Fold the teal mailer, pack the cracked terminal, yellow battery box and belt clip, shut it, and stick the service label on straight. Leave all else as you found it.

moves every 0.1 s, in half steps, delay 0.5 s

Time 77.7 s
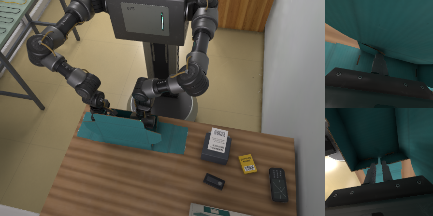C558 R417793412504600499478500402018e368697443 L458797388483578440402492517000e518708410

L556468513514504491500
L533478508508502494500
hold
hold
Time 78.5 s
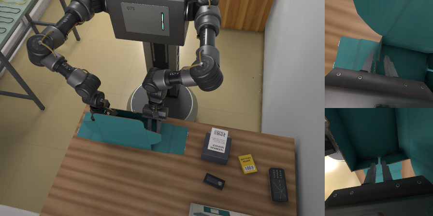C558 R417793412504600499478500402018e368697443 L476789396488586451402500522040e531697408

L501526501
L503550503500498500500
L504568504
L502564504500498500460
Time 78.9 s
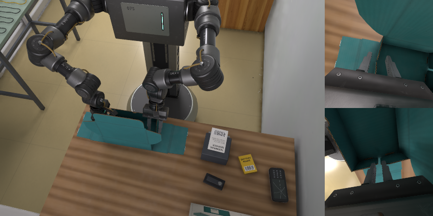C558 R417793412504600499478500402018e368697443 L476789396489587451402500522040e531697408

L499552504
L496536502500498500500
L493518502
L490506502
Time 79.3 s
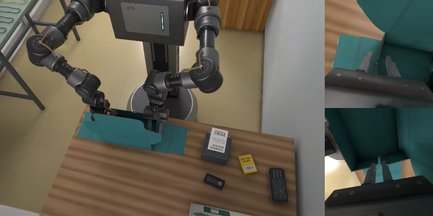C558 R417793412504600499478500402018e368697443 L477795397489587451402500521040e530700408

hold
hold
hold
R497504500500500500482
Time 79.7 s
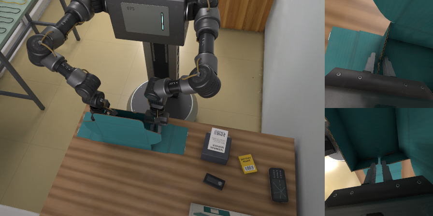C558 R417793412504600499478500402018e368697443 L476805398490587451402500520014e529709408

R489478501500496500500
R478452504499490499500
R469444502493480496500
R465462500488472495500
R464480498484466494500
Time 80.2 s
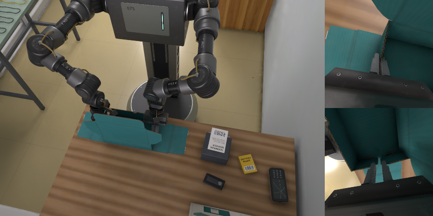C558 R417793412504600499478500402018e368697443 L476805398490587451402500520003e528710408

R464492498484464494500e449488535
R466498496483464492500
R467498497484466491500
R467498497485466492500
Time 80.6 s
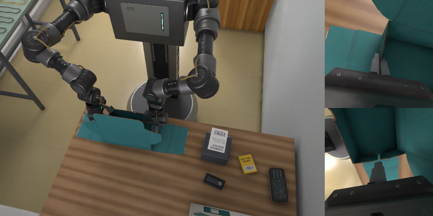C558 R413787413505600497484498401000e364692446 L475805398490587451402500520003e528710408

R469500499485464492500
R469500499483464492500
R469498499483466492500
R466498499483466492500
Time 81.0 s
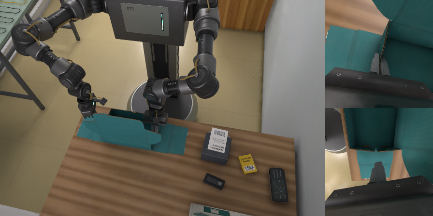C558 R406784412511599488508488401000e353690453 L475805398490587451402500520003e528710408

R467498497485464492500
R469498499485464492500
R469498499483464492500
R467498500483466492500
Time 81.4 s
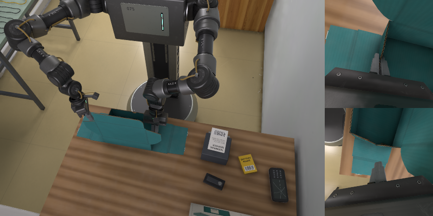C558 R400784412520596482530476408000e343692461 L475805398490587451402500520003e528710408

R467498500483466492500e475506537
R469496502484466491500
R470496500484464491500 L500500500
R469498502484464494500 L500500500502500504500
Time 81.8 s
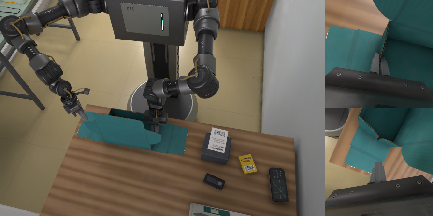C558 R393783411529593478549465420000e335694469 L475805398490587451402500520003e528710408

R467498500484464494500 L500500500502500510500e528498496
R469500502485466492500 L503500500502500513500
R469504502484466491500 L503500500504500514500
R465516503483466492500 L503500500504500514500
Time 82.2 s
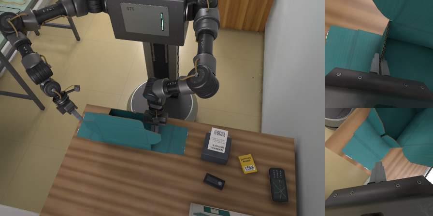C558 R387783412540588475564454439000e330695477 L475805398490587451402500520003e528710408

R462534503484466494500 L503500500504500514500
R465566503490476496500 L503500500504500514500
R472586504 L503500500502500513500
R483566504499498499500 L500500500502500510500
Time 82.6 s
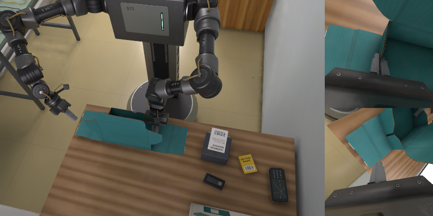C558 R381783412550584477574445461000e327697482 L475805398486587452402495520003e532710408

R493528502
hold
hold
hold
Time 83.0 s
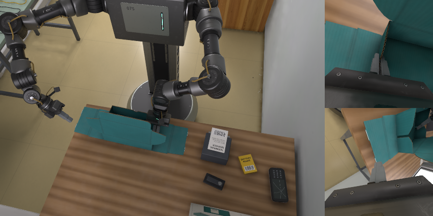C558 R374789412558579481577439483000e327701482 L476805398479586454403487520003e540711408

hold
L501500501
hold
hold
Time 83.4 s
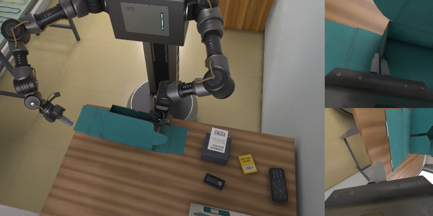C558 R372798413559578481577438484000e327706481 L476805398476585454403483520003e543712408

R524500497 L501498501
R546502493
R560496490500498497500
R559484489498500496540e509494481 L500500500500500500500
R553462489497500492540 L499502501500500494500
R553442489495500488540 L496500502498500490500
